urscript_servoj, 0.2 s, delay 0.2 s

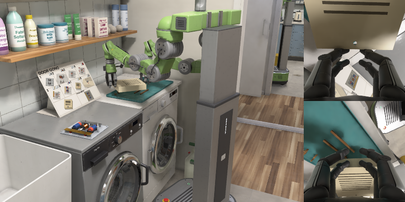R joints -10 -8 79 46 128 146 -19, 527 -87 949, 6 12 -99, -90 44 0, 24, tips 18 -20 147, 18 20 146, -18 20 147, -18 -20 146. L joints -6 28 59 17 50 -132 29, 633 134 953, 0 -2 -100, -90 43 0, 24, tips 18 20 147, 18 -20 147, -18 -20 146, -18 20 146. Torso joints 696. Base. Camera -949 1475 1573, 63 -70 -34, -74 -67 0
servoj([-0.1808, -0.1412, 1.3753, 0.8039, 2.2392, 2.5487, -0.3362]) # right
rq_move(207) # right
set_thumb([0.018, -0.020, 0.147]) # right
set_index([0.018, 0.020, 0.146]) # right
set_middle([-0.018, 0.020, 0.147]) # right
set_ring([-0.018, -0.020, 0.146]) # right
servoj([-0.1081, 0.4968, 1.0312, 0.3026, 0.8679, -2.3123, 0.5121]) # left
rq_move(206) # left
set_thumb([0.018, 0.020, 0.147]) # left
set_index([0.018, -0.020, 0.147]) # left
set_middle([-0.018, -0.020, 0.146]) # left
set_ring([-0.018, 0.020, 0.146]) # left
set_torso([0.696])
set_base([0.000, 0.000, 0.0000])

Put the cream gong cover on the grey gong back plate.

servoj([-0.1871, -0.1349, 1.3706, 0.8068, 2.2446, 2.5484, -0.3260]) # right
set_middle([-0.018, 0.021, 0.147]) # right
set_ring([-0.018, -0.022, 0.147]) # right
servoj([-0.1121, 0.4926, 1.0346, 0.3019, 0.8744, -2.3130, 0.5117]) # left
rq_move(208) # left
set_thumb([0.019, 0.020, 0.147]) # left
set_index([0.018, -0.019, 0.146]) # left
set_middle([-0.018, -0.020, 0.147]) # left
set_ring([-0.018, 0.020, 0.147]) # left
set_base([-0.001, 0.006, 0.0171])
